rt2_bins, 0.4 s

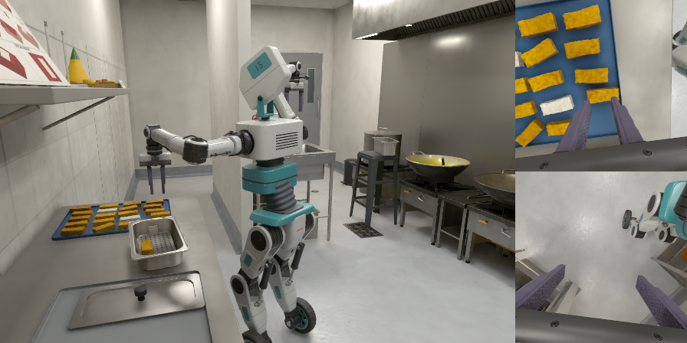R 236 -451 423, 0 0 -100, 0 100 0, 128. L 238 520 123, 0 0 -100, -50 -86 0, 36. Base. Camera -1069 1285 555, 66 -71 -23, -73 -68 -1

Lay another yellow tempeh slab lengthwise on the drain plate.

0 127 128 128 128 128 128 0 128 128 128 128 128 128 183 174 133 165
